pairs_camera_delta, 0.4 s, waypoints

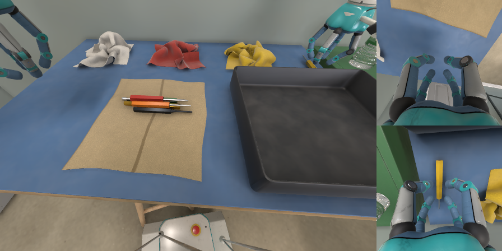R 400 -205 431, -2 63 78, -62 -61 48, 35, tips 0 -25 123, 24 0 123, 0 24 123, -24 0 123. L -284 -104 254, 0 62 79, 82 45 -36, 29, tips 0 21 123, 21 0 123, 0 -21 123, -21 0 123. Base. Head -9 52. Camera 253, 0 -62 -79

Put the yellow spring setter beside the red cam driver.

R: position x=-1 y=+17 z=+21 rotation rx=+0.1 ry=+0.0 rz=+0.0 grip=+1 thumb thumb_x=+0 thumb_y=+0 thumb_z=+0 index index_x=+0 index_y=+0 index_z=+0 middle middle_x=+0 middle_y=+0 middle_z=+0 ring ring_x=+0 ring_y=+0 ring_z=+0 | L: position x=+0 y=+0 z=+0 grip=-1 index index_x=+0 index_y=+0 index_z=+0 middle middle_x=+0 middle_y=+0 middle_z=+0 ring ring_x=+0 ring_y=+0 ring_z=+0 | base forward=+0 left=+0 turn_left=+0.0
